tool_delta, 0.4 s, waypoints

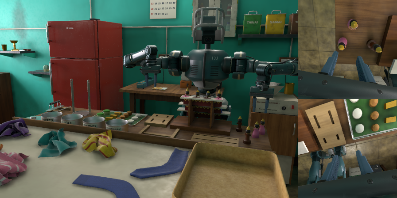R 15 264 1567, 0 100 0, -94 0 35, 42. L 583 350 1292, 0 100 -1, -87 0 50, 45. Base. Camera 475, 0 22 98, 100 -1 0

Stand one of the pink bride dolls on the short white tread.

R500500500 L497481515500500501500 B500500500
